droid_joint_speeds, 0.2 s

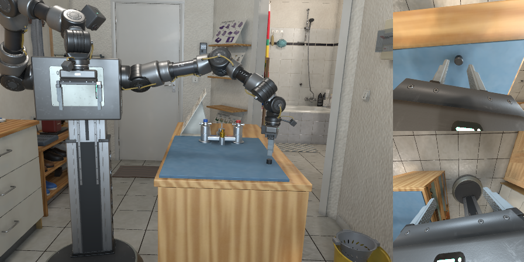R joints 141 -12 -121 92 -44 48 -160, 452 62 1144, 0 0 -100, 0 -100 0, 110. L joints -42 113 -16 59 -41 42 -35, 317 817 927, -1 0 -100, 87 -50 0, 44. Torso joints 736. Base. Camera 1538 242 1292, -96 19 -21, 19 98 3

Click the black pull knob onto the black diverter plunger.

[0.00, -0.01, 0.00, -0.01, 0.00, 0.01, 0.00, 0.00, -0.02, 0.00, 0.01, -0.01, 0.02, 0.01, 0.01, 0.60, 0.000, 0.000, 0.000, 0.00]
